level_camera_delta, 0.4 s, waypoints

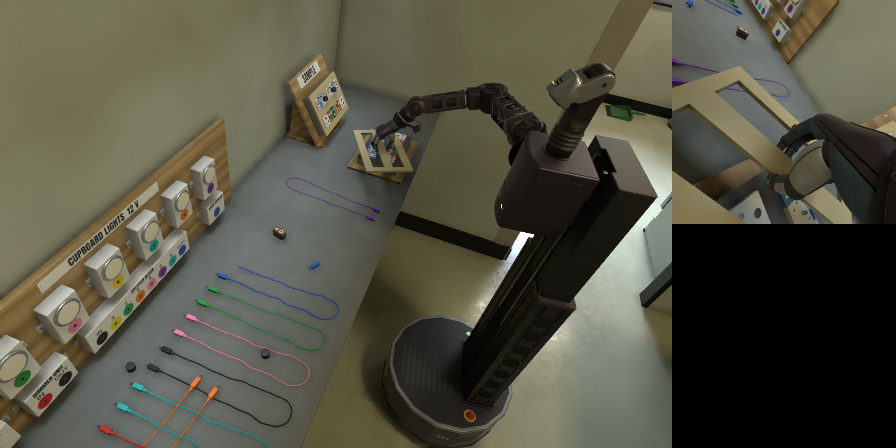R 269 910 1361, 0 100 0, -99 0 -16, 26, tips 13 21 104, 20 59 105, 5 59 105, -9 36 47, -18 35 43. Base. Camera 1026, 7 70 71, 99 -10 0

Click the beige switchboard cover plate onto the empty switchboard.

R504500516500508500486t500516496i500492499m499493497r500500500l500500500 B500500500
